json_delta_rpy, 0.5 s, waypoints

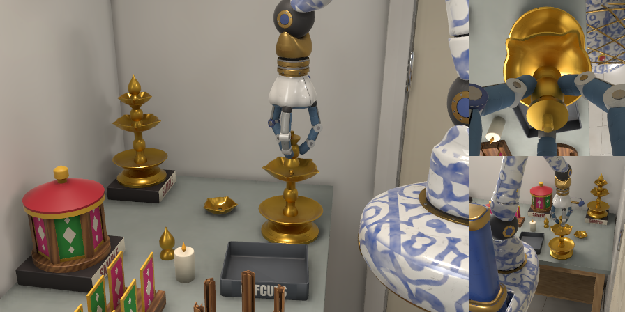R 370 -149 188, -1 0 -100, -80 60 1, 23, tips 0 -19 146, 17 10 146, -17 10 146. Base. Camera 237 842 555, 23 -91 -36, -97 -24 -2

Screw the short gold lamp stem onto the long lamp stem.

{"arm": {"position": {"x": 0.4, "y": 0.9, "z": -10.9}, "rotation": {"roll": 0.0, "pitch": 0.0, "yaw": -0.1}, "grip": 0.06, "thumb": {"thumb_x": 0.0, "thumb_y": 23.2, "thumb_z": -13.5}, "index": {"index_x": -29.7, "index_y": -15.3, "index_z": -20.9}, "middle": {"middle_x": 27.3, "middle_y": -18.6, "middle_z": -20.0}}, "base": {"forward": -0.1, "left": -0.1, "turn_left": 0.0}}
